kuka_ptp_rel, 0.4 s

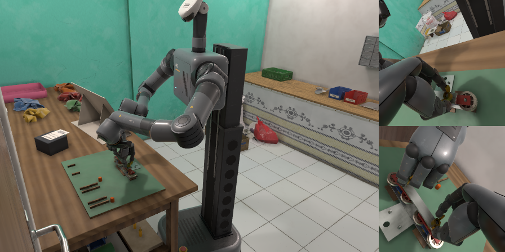R joints 24 44 -62 124 17 -63 42, 440 -15 860, -1 0 -100, 80 60 -1, 8, tips 17 28 124, 25 63 125, 6 44 74, -13 40 66. L joints 44 56 -61 112 100 -71 -74, 415 94 859, 1 0 -100, 62 79 1, 8, tips 16 -29 123, 25 -63 125, 6 -44 74, -13 -41 67. Torso joints 697. Base. Camera 569 1180 1511, -35 -85 -40, -93 37 3

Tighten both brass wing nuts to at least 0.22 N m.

R: PTP_REL {A1 -5.38, A2 -11.77, A3 0.13, A4 -3.23, A5 -18.21, A6 -19.42, A7 22.23}
R: GRIP(6.5)
R: SET_thumb({thumb_x 0.3, thumb_y 1.0, thumb_z -0.2})
L: PTP_REL {A1 6.56, A2 -8.61, A3 -4.08, A4 -6.72, A5 0.81, A6 -17.76, A7 -23.28}
L: GRIP(6.0)
